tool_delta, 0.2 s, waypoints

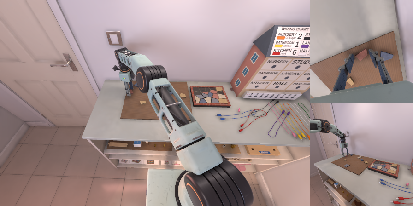R -178 673 654, 1 100 0, 17 0 99, 57. Base. Camera 707, 0 78 62, 100 0 0

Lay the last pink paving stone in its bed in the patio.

R500500500500501500483 B500500500
